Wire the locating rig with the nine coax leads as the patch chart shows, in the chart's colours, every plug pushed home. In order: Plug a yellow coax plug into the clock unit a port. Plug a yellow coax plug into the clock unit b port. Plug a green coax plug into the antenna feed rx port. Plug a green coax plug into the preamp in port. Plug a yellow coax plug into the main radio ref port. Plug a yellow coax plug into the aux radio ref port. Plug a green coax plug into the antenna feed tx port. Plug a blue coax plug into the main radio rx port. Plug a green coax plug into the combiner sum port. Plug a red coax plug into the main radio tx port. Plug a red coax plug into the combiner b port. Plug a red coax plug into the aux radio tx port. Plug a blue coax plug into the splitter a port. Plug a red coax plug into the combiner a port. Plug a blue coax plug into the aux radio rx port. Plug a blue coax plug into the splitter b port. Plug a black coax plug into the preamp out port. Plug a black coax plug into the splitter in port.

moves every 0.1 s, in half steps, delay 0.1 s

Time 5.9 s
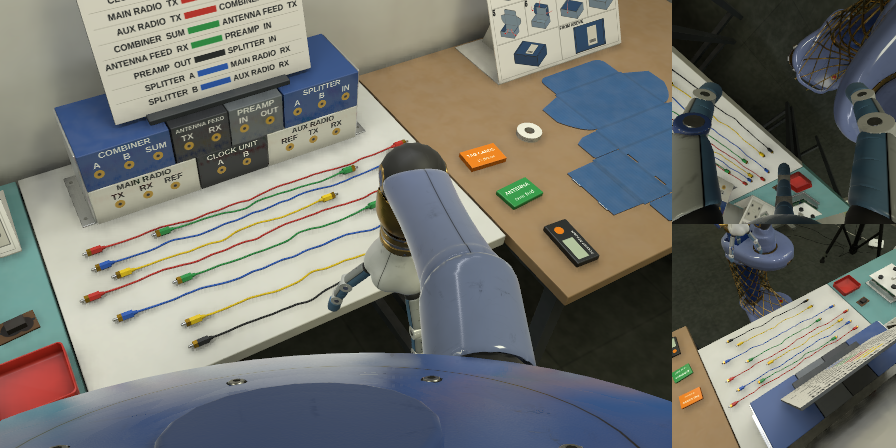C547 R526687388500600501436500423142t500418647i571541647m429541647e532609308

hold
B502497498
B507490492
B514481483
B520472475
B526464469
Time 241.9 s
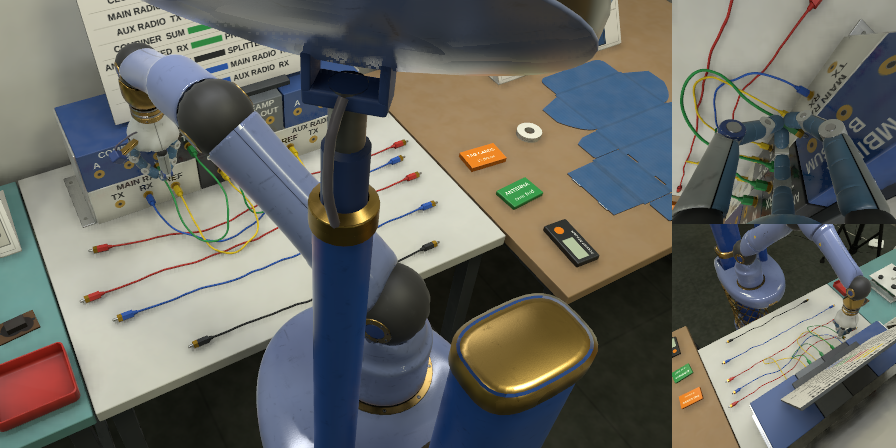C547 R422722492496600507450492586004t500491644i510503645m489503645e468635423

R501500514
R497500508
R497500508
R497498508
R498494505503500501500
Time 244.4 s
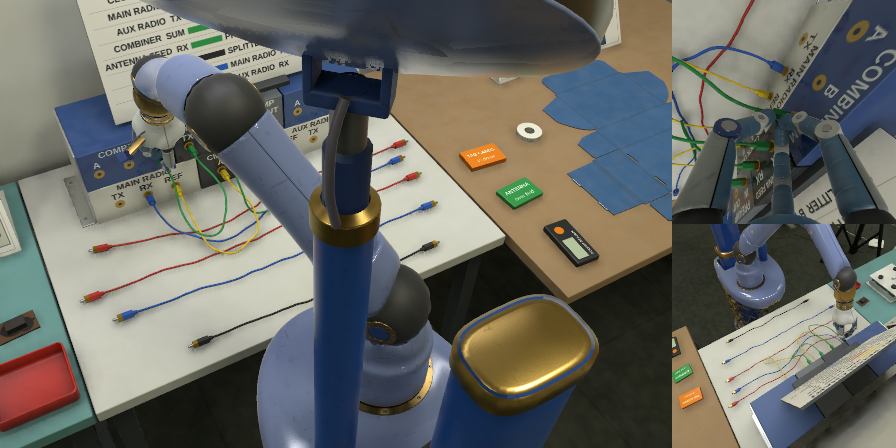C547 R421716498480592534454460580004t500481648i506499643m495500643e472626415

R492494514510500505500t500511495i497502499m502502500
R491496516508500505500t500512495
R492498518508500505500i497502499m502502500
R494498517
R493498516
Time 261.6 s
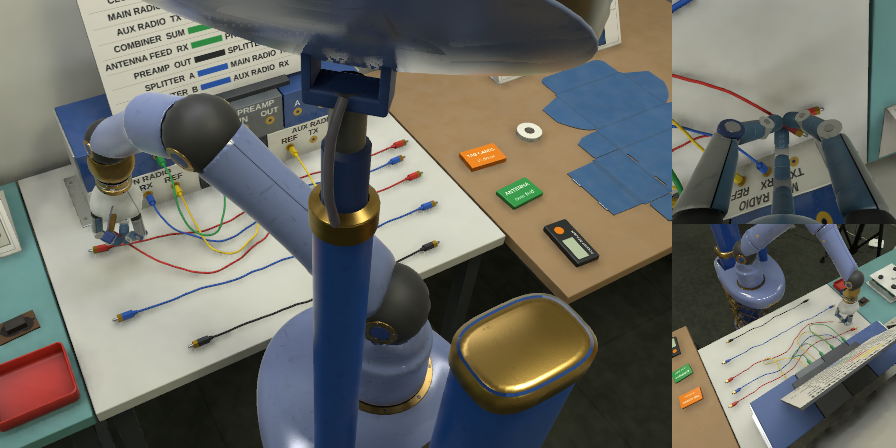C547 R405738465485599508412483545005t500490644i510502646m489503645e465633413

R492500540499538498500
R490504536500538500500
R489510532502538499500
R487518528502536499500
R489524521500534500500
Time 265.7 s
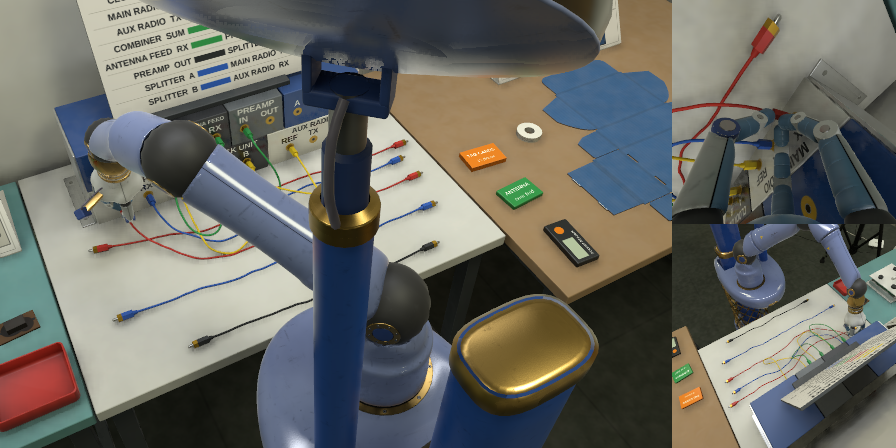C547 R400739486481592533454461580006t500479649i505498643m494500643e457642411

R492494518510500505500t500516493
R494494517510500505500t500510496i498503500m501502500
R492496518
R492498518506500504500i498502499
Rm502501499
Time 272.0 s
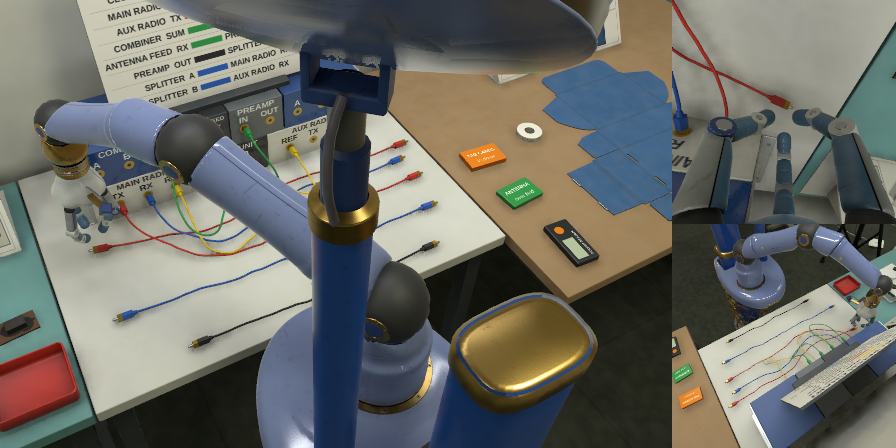C547 R390738468497600499405497468025t500480646i517510646m482510646e457652427

hold
hold
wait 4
R511518502e499500496
R522538502e501498497
R523542504500502500500e501500502
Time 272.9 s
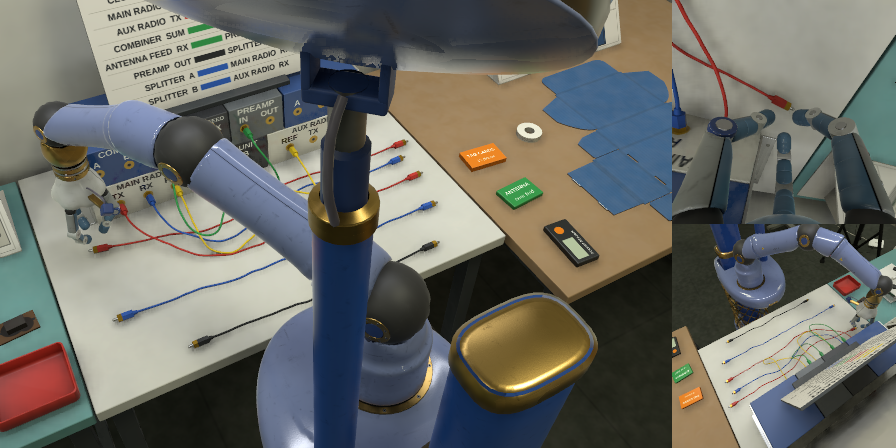C547 R390739469497600499405497468025t500480646i517510646m482510646e457652426

R517536504e500502504
R509528501e497506503
R504520499e498506501
R502512499e498506501
R500506500e498504501
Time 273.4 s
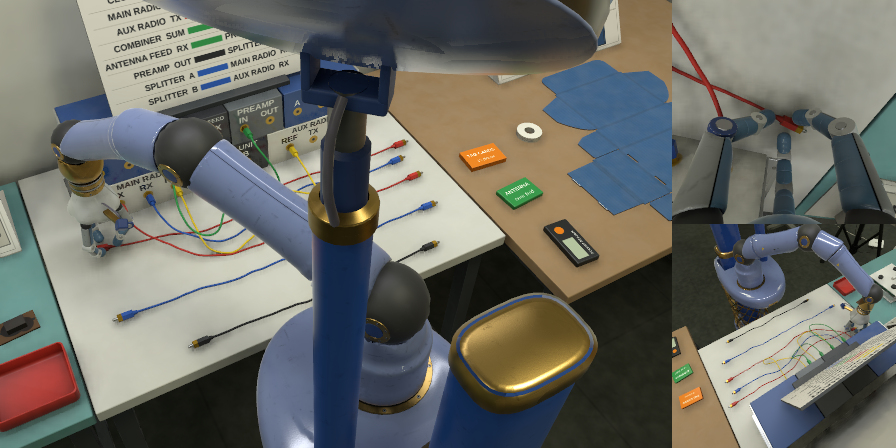C547 R394749469497600499405497469024t500480646i517510646m482510646e456653427

R500504500e498502501
hold
Rt500499501
Rt500498501
Rt500501501i498499500m502499500
Rt500504500i496498500m504498500
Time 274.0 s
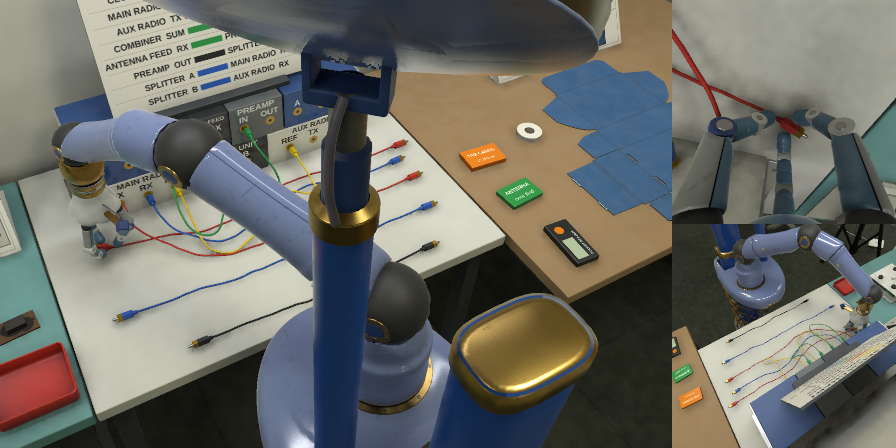C547 R394749469497600499405497469024t500481646i517510646m483510646e456654427

hold
R498504501t500505500i496498500m504498500
Rt500499500i496498500m504498500
Rt500499500i501500500m504498500
Rt500504499i497498499m502498499
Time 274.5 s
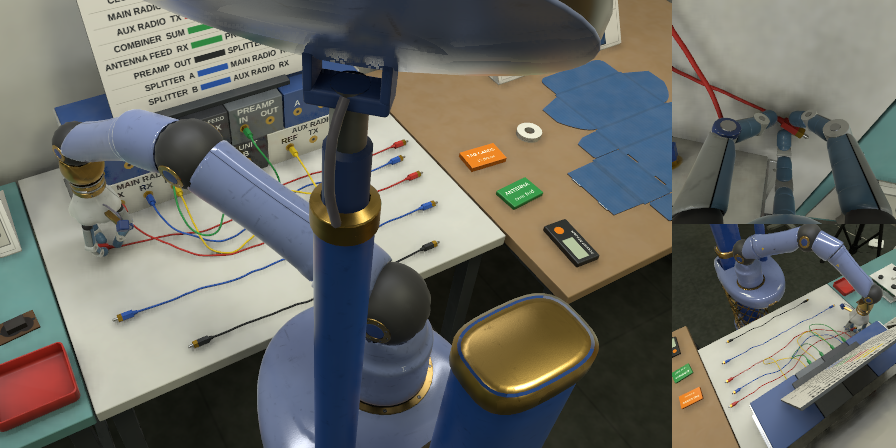C547 R394749469497600499405497469017t500481647i514508647m487508647e456654427

Rt500508497i492496496m507496496
hold
Rm506497497
hold
hold
hold
Ri494497497
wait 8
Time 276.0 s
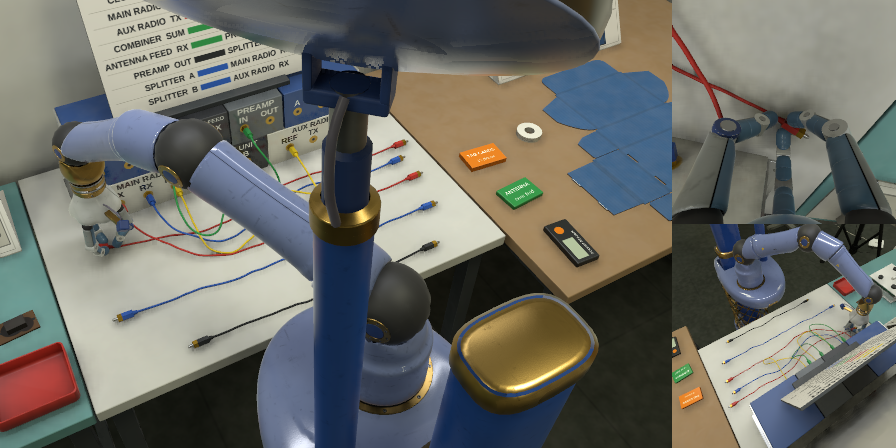C547 R394749469497600499405497469013t500483646i512506646m488506646e456654427

hold
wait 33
R497504499499500503500
R498504501498500505500
R498504501498500507500
R498504501497500508500
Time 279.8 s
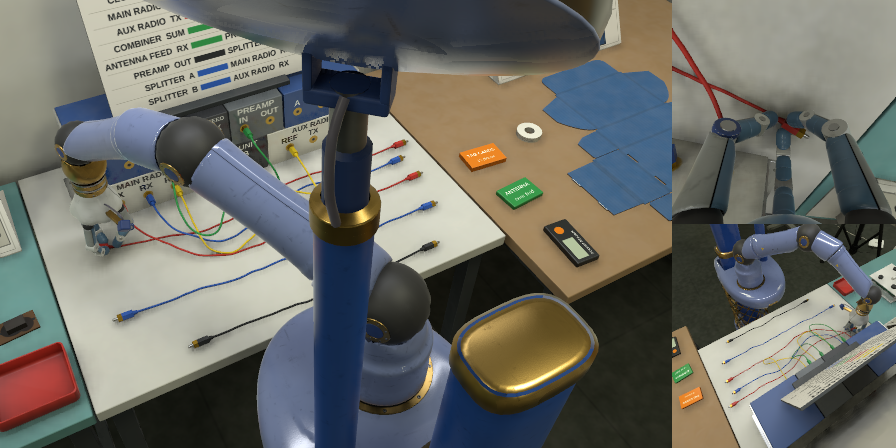C547 R395749469495600498405495469012t500483646i512506646m489506645e457653427

R497502499497500510500t500506498
R499502498495500510500
R499502498495498510500
R500502500496498512500
R500502500498500511500t500506498i494498497m505498497
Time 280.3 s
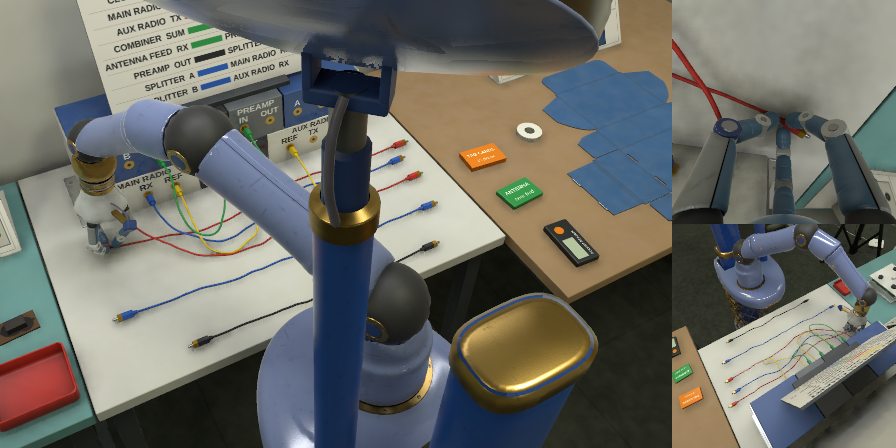C547 R395749469487599496406487469010t500485646i511505645m489505645e460650429

R500500500497500510500i493497497m506497497
R497500499497500508500t500507497i492496496m508497496
R497500499496500506500t500507497i491496495m509496495
Rt500506497i490496495m510496495
R502498499t500505498i488496494m511496494
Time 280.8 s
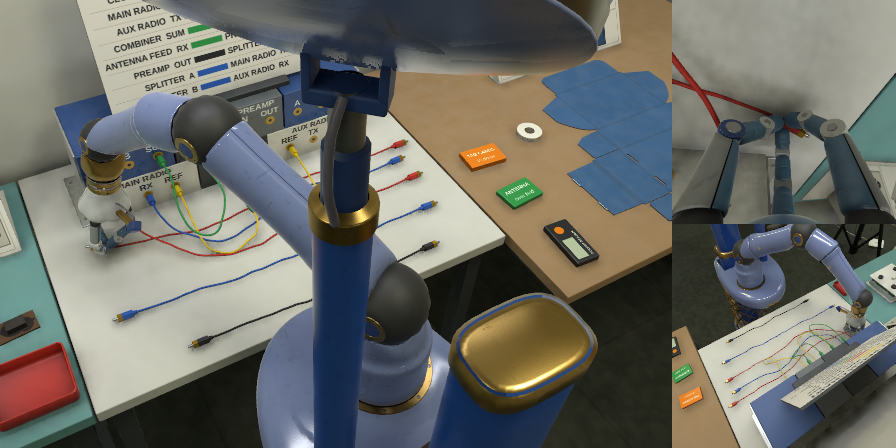C547 R394749469481598493407479469005t500492643i510504645m489504645e463647431

R502494499t500504498i487495493m513495493
R501490502t500505498
R501488502t500505497i486494492m514494492
R500490500
hold
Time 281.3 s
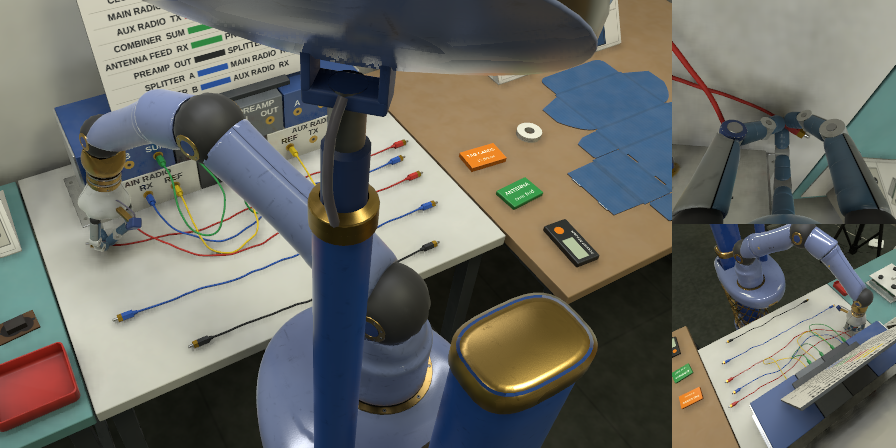C547 R394746469480598493407479469004t500492643i510503645m489503645e463646431

hold
Rt500506497
R500498500
R502486499500504500500
R504472499500508500500
R509466496502518499500
R514466497501530497500m514495492
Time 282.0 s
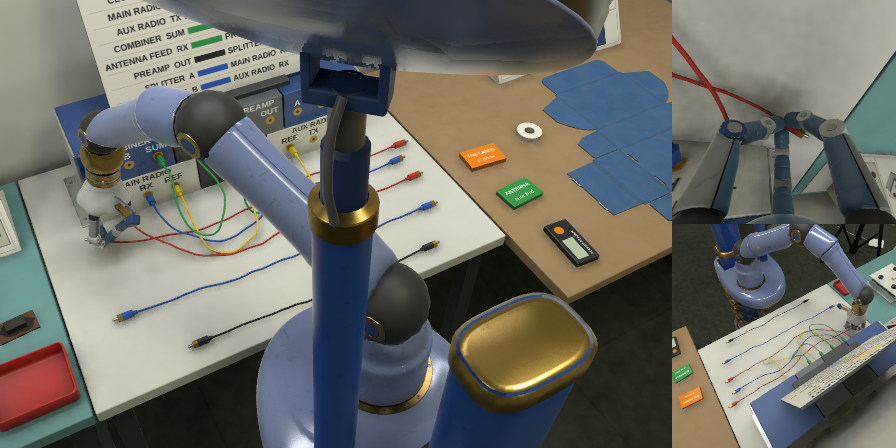C547 R395743469480598493406479472004t500492643i510503645m489503645e464644430

R519468495500536496500
R524470495500538496500
R526472496500538496500
R526474496500536496500
R527474498500536496500
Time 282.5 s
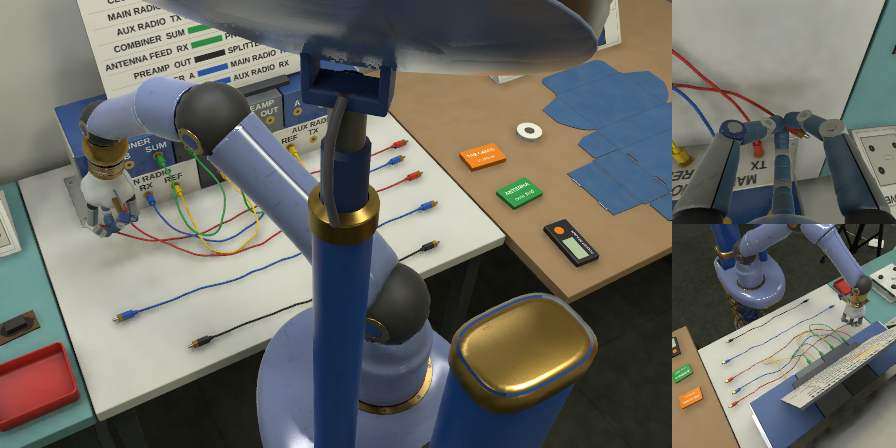C547 R400735468482598500402482503004t500492643i510503645m489503645e467635423

R526474501500536496500
R527472502499536496500
R526474505499538496500
R525474510499538496500e500490478
R523474515499536496500
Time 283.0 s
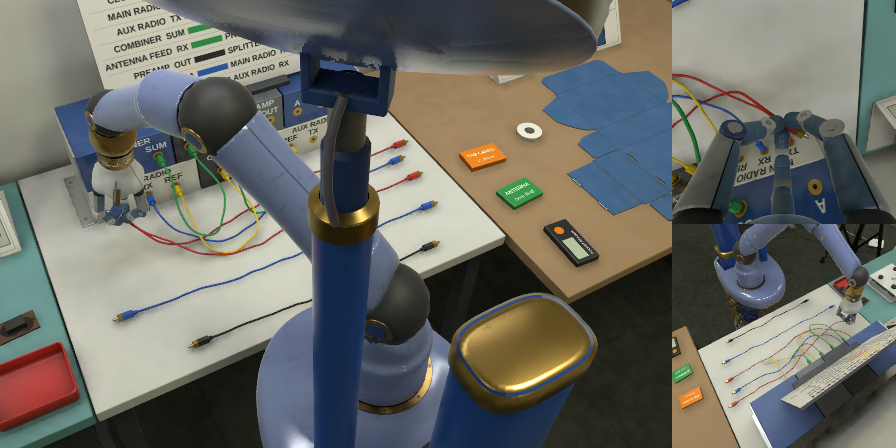C547 R407728469486599505408485536004t500492643i510503645m489503645e470629417

R516476519499536496500
R510478526499536496500
R503482531499536496500
R498488533499536496500
R492494533499536496500
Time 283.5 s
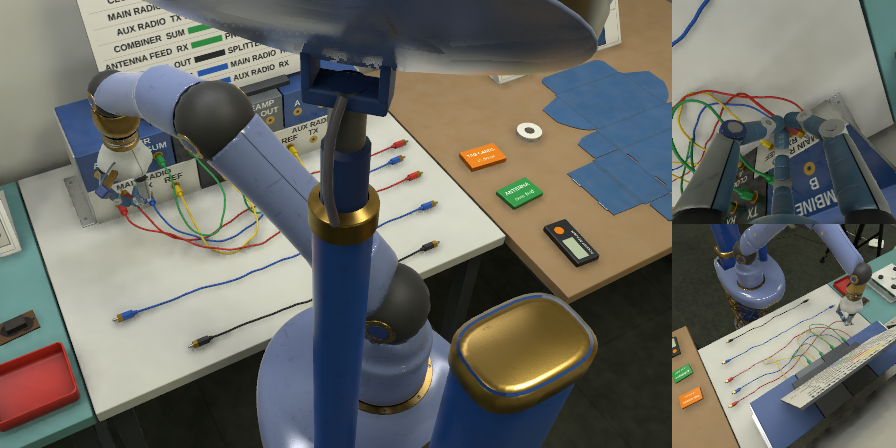C547 R411722475491599507426488566004t500492643i510503645m489503645e468630415

R487498533497536499500
R487500528497532499500
R490502523499524498500
R494502513500514500500
hold
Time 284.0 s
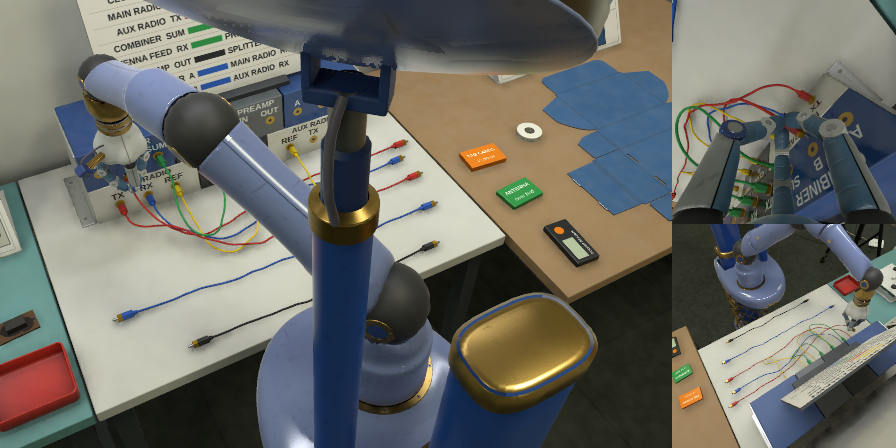C547 R409721483496600507448492585004t500492644i510503645m489503645e463638420

R500498500
hold
hold
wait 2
R507500512499502498500
R511500524497502497500
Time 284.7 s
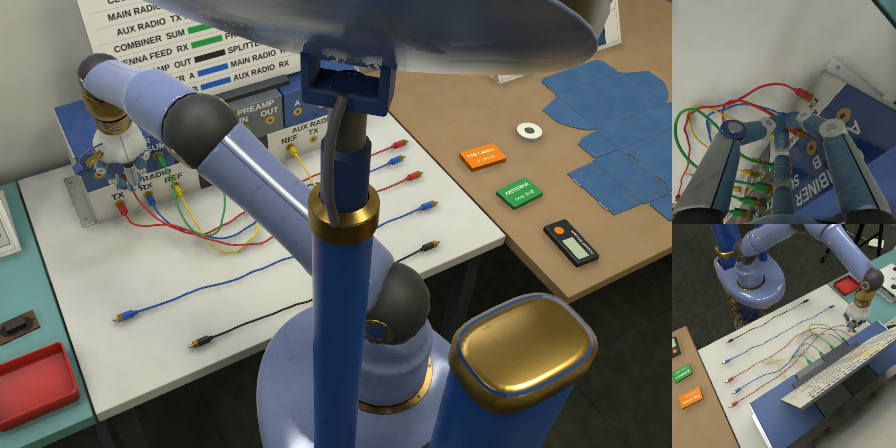C547 R408722483495600507450491586004t500492644i510503645m489503645e463638420

R508502521
R501502514
R497500510
R497498508
R498496505503500501500
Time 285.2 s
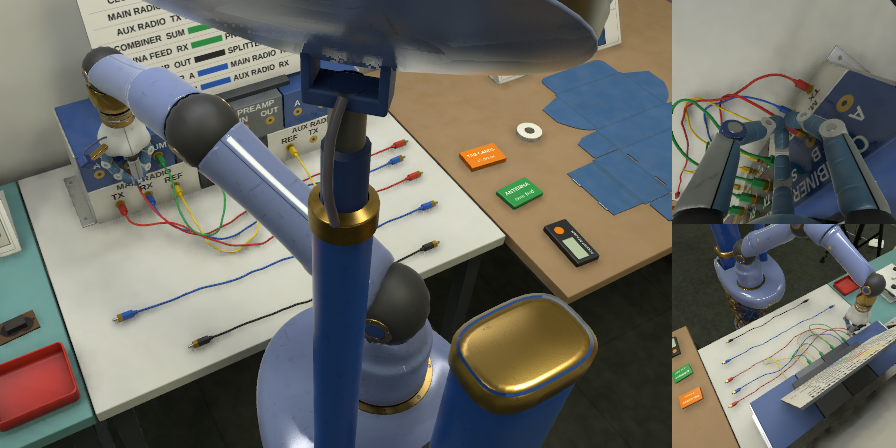C547 R409722488497600506451493587004t500492644i510503645m489503645e463641424

R498494505
R498492505503500503500
R498492505505500502500
hold
Ri485495492m515496492
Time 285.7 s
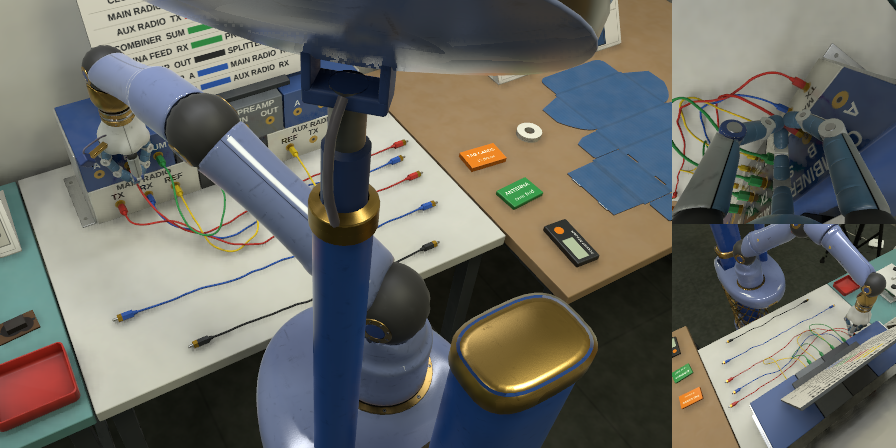C547 R409721489496600508451491587004t500491644i510502645m489502645e463641424

R499496503501500502500
hold
R499496503
R497496503503500501500
R496494506508500503500t500507497i486496492m514496493
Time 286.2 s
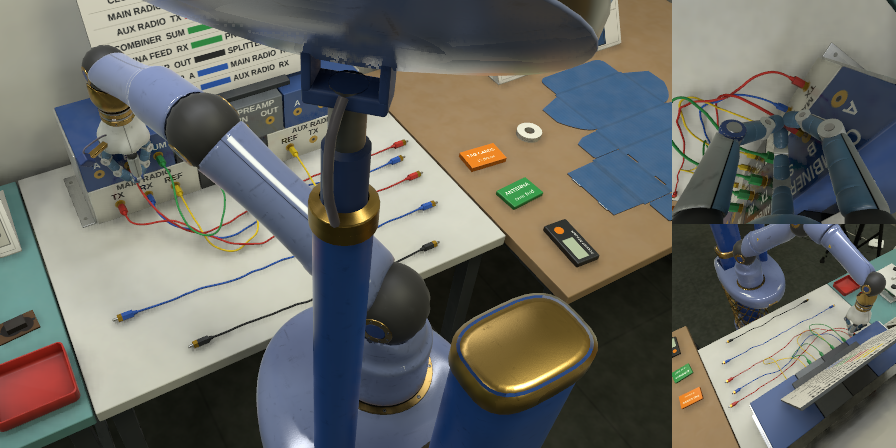C547 R409721489496600508451491587004t500491644i510501645m489502645e463640423

R497492510511500506500i487497493m514497493
R495490510514500509500t500507497
R494490513517498511500
R494488513516498509500
R496492512516500507500t500512494i489500495m511500495
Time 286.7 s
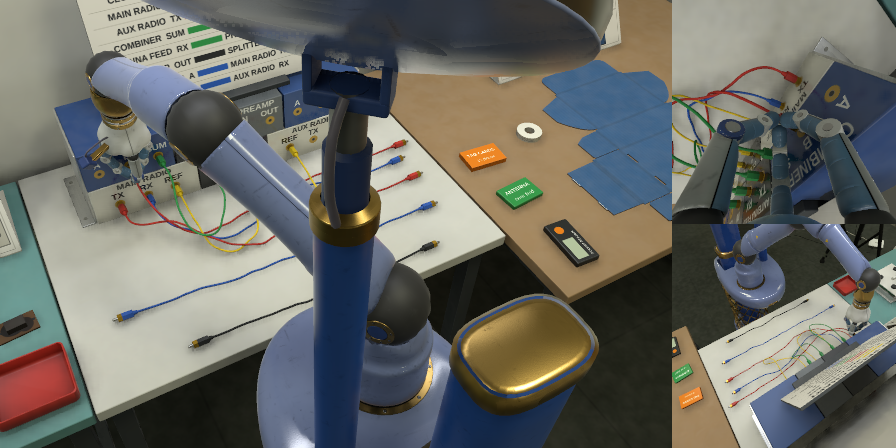C547 R408720490489598518451479585005t500485647i508499644m491499644e464636420

R496492512516500509500
R497490508514500509500i493500497m508500497
R497488508514500508500
R495488510514500508500
R495486510514500508500
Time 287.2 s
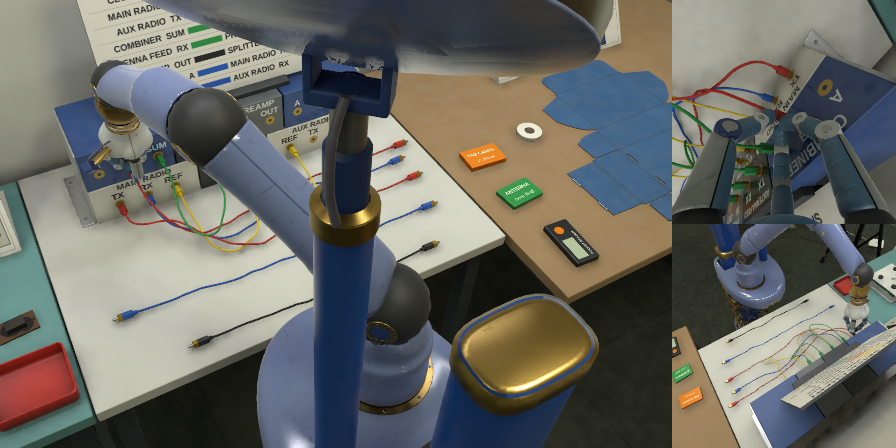C547 R408718490484595528453467582005t500480649i505500643m494500643e466632414

R496488512516500507500
R494490513514500508500
R492492514514500508500
R493496516511500506500t500512495i498502499m503502499
R492496518508500505500t500512495i499502500m501503500
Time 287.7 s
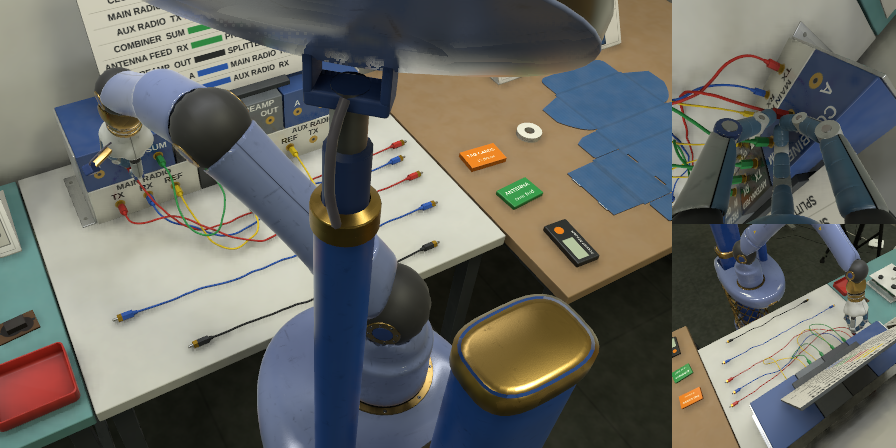C547 R408715491479590537455457578005t500480649i505500643m494500643e468628410

R490498519508500503500
R492498518t500516494
hold
hold
Rm503500499
R495502515506500504500
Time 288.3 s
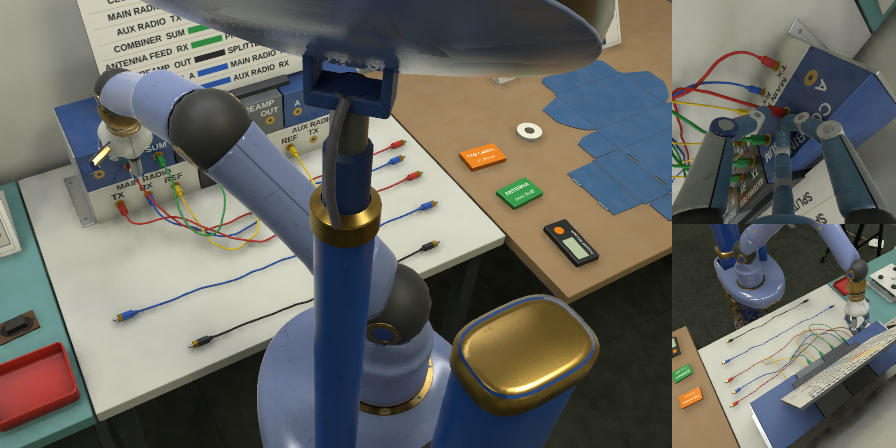C547 R407715492478590539455455578011t500474650i506502644m493502644e468628410

hold
Ri497500499
hold
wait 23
R500494504i498500499
R509486495t500514495i503503501m498503501
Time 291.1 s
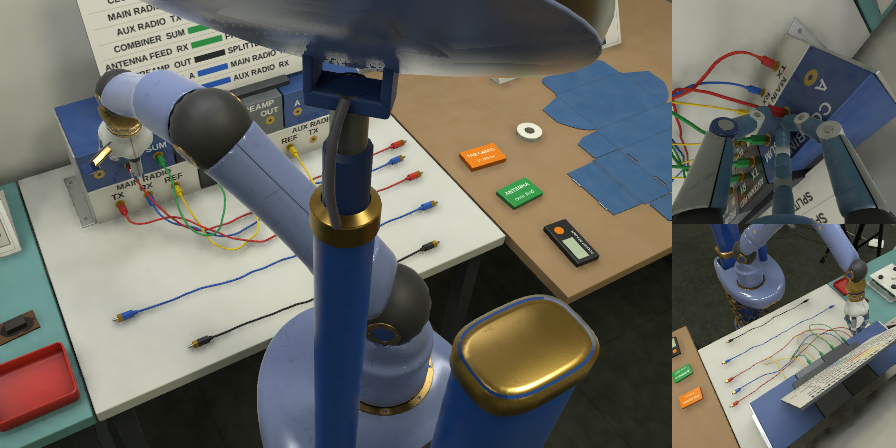C547 R407714492477589539456455577010t500475650i506502644m493502644e468628410

R524476489503506501500t500507496i509506502m492506502
R543476483497510499500t500494500i511507502m490507502
R566482494496516500500e524476480
R583490510493524498500m495503501
R592496522491528499500
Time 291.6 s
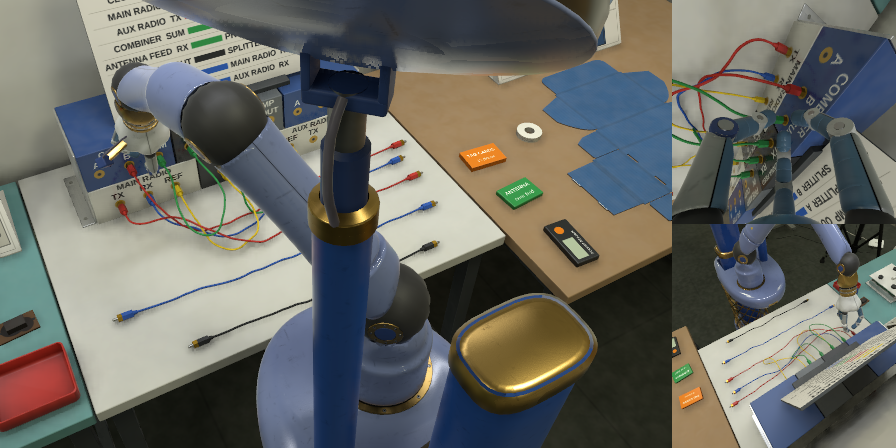C547 R419710490481590540463455582022t500480647i517509646m484509646e474622405

R598502531491528499500
R597504535491528499500
R596506538491528499500
R595504540489528500500
R595504540489528500500
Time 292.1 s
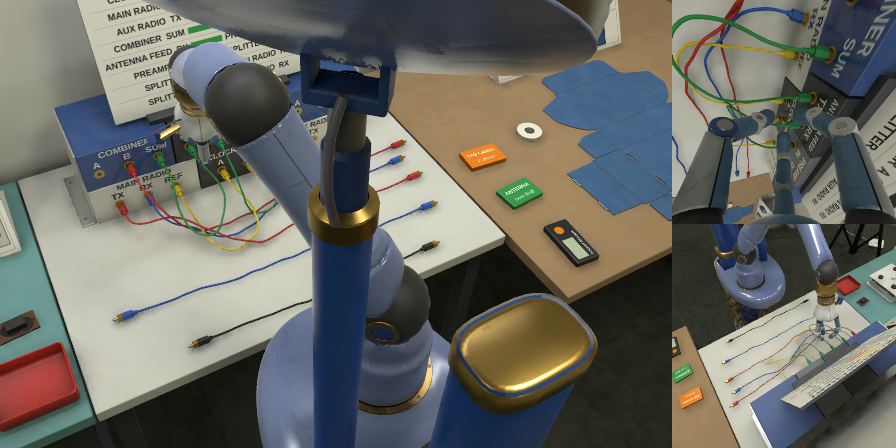C547 R445711499491593536486463592025t500480647i518510646m482510647e480619409

R594504543492528501500
R594506543492528501500
R594510543493528503500e507510540
R592514544491528504500
R592520544491528504500
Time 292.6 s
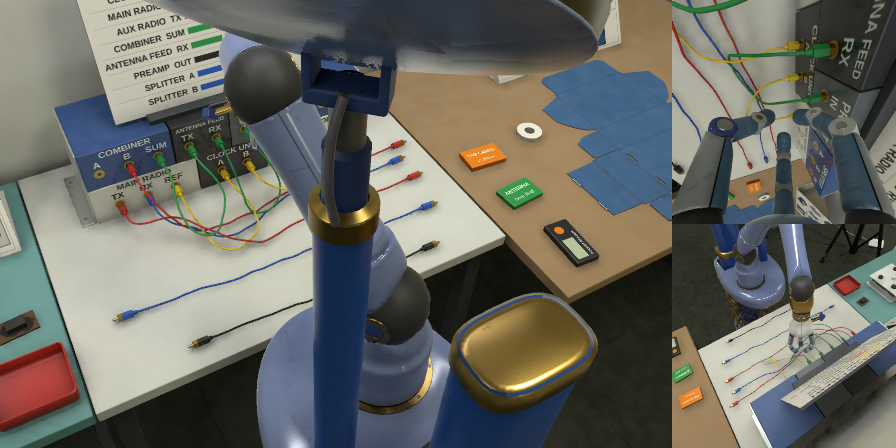C547 R473713512497596529514472595025t500480647i518510646m482510647e485620421

R592526544493528503500
R589528542493528505500
R588528543493528505500
R590528544493528505500
R590528544496528506500
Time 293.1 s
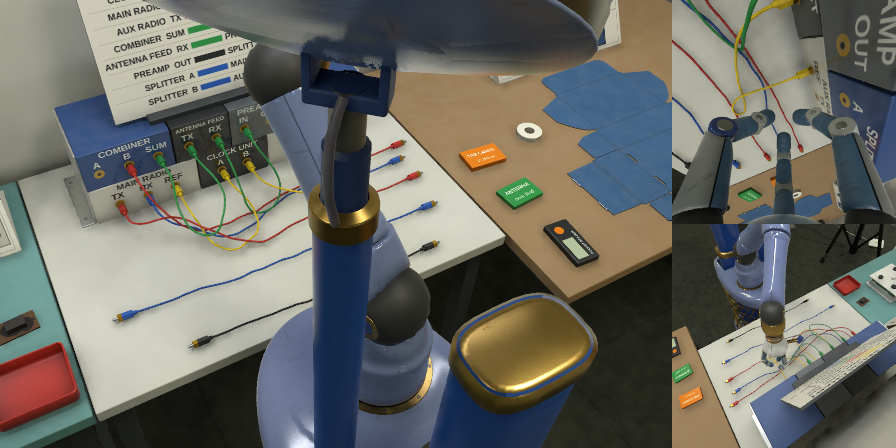C547 R495720523500598522537480591025t500480647i518510646m482510647e488625434

R590530544496528506500e526538563
R590528544494528507500e529544564
R589528547495528508500e537544563
R591530546497528508500
R588530545498528507500
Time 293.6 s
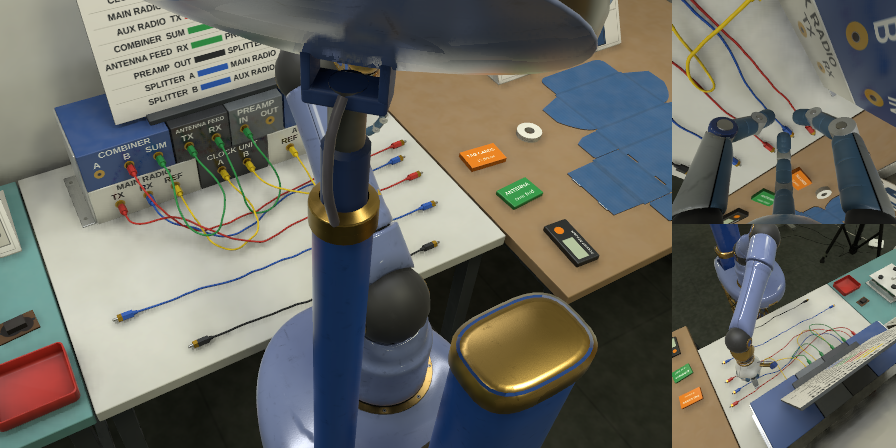C547 R519728536498599516561488578025t500480647i518510646m482510647e496636452

R586528544498526507500
R577526539498524507500
R567526534498522507500
R551524527500518504500
R538520522500514504500
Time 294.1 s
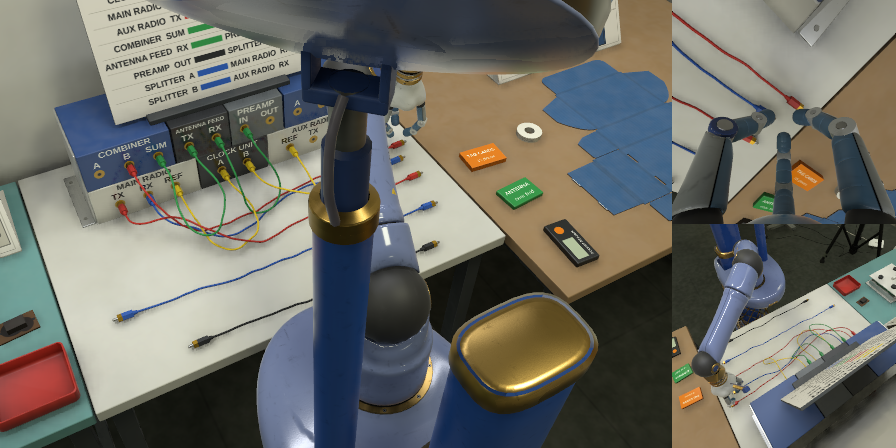C547 R540735546496599513578495562025t500480647i518510646m482510647e511650466

R524514512501508502500
R513510506500504500500
R503504503
hold
hold
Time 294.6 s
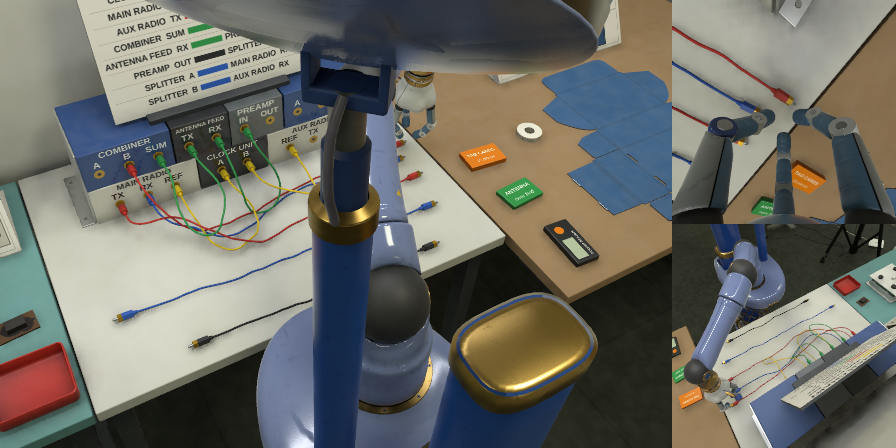C547 R545738549495599513581496558025t500480647i518510646m482510647e517655469

hold
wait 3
R484516502503504503500
R469532503506508504500
R468536506505508502500
R476532505503506501500
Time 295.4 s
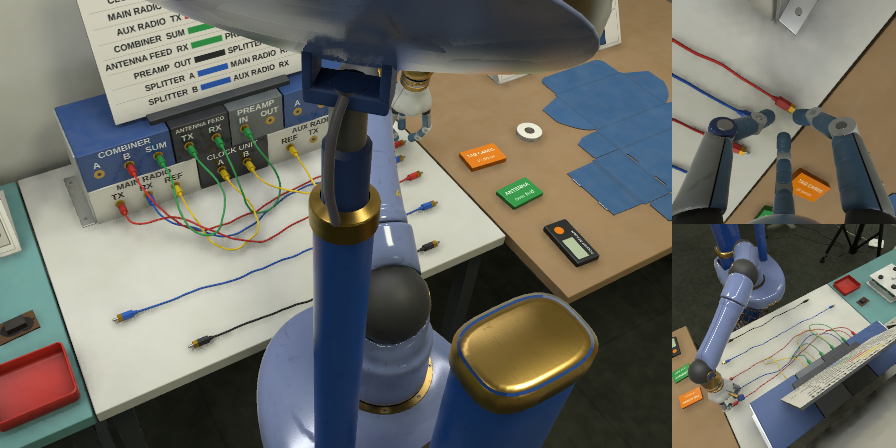C547 R541742549494599515583497556025t500480647i518510646m482510647e515656469

R488526502
R496520500
R499514498
R500508500
hold
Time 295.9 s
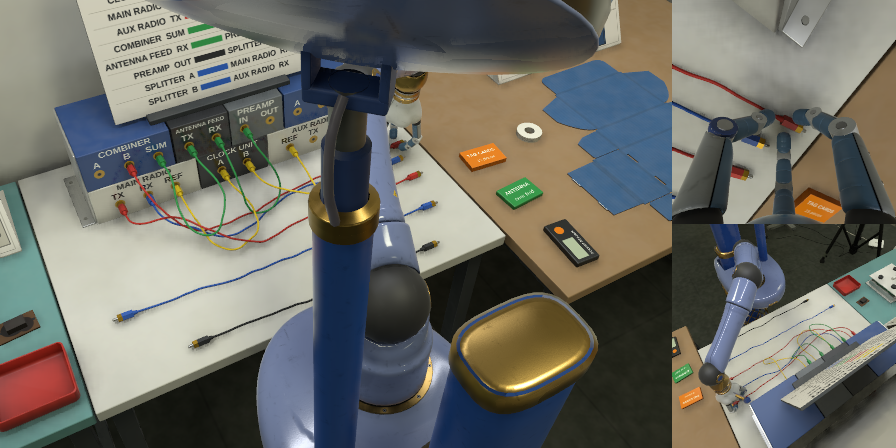C547 R538748550494598516585497553025t500480647i518510646m482510647e513658470

hold
R500500500
hold
Rt500503500i498499501m503499500
Rt500506500i496498500m505498500
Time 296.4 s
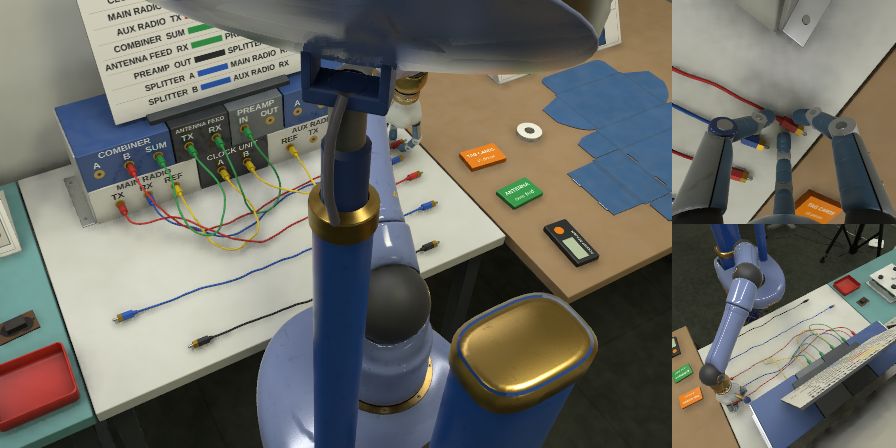C547 R538749550494598516585497553025t500480647i518510646m482510647e513658470

Ri496498500m505497500
Rt500506500i495497500m505497500
Rt500506500i496498500m505497500
Rt500506500i495498500m505497500
Rt500507499i495497500m503498500
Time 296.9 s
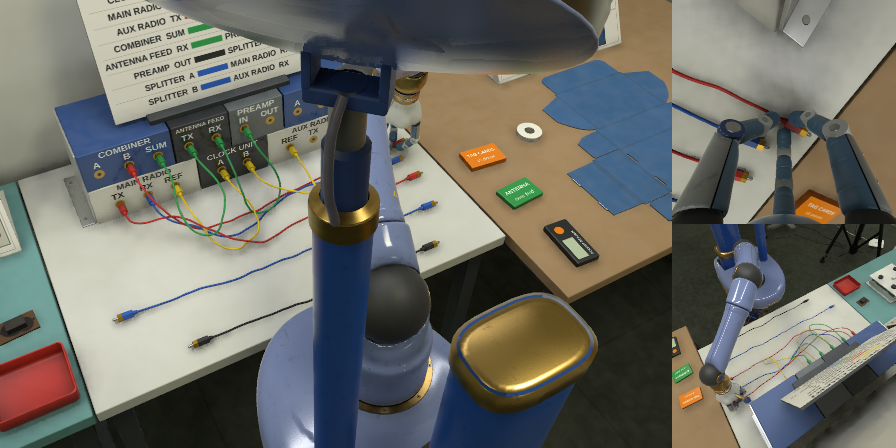C547 R538749550493598516585497553011t500487648i512507647m489506647e513658470

Rt500508498i499500499m501500499
R500502500t500508499
Rt500502499i496498498m503498498
Rt500506496i490494495m510494495
Ri489494496
